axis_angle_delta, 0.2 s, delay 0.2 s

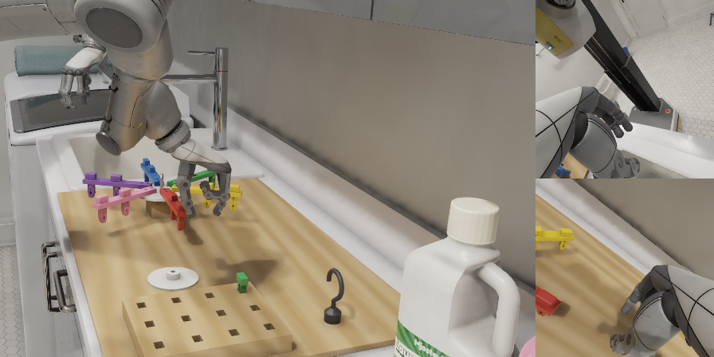R 547 -242 117, -1 0 -100, 100 -6 -1, 19, tips 14 26 134, 16 75 135, 7 47 80, -11 43 71. L 444 486 185, 0 0 -100, 73 69 0, 38, tips 14 -23 134, 26 -77 136, 7 -77 136, -11 -43 71. Base. Camera 146 -1330 541, 42 86 -30, 90 -42 4

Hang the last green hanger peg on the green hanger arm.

right position: -0.2 -11.8 -0.6; rotation: -0.39 -0.64 0.66 0.3; gripper: 1.9; thumb: 0.0 0.1 0.0; index: 0.0 0.0 0.0; middle: 0.0 0.0 0.0; ring: 0.0 0.0 0.0
left position: 0.0 -0.1 0.1; rotation: 0.92 -0.21 -0.34 0.1; gripper: 3.8; thumb: 0.0 0.0 0.0; index: 0.0 0.0 0.0; middle: 0.0 0.1 0.0; ring: 0.0 0.0 0.0
base: 0.0 0.0 0.0
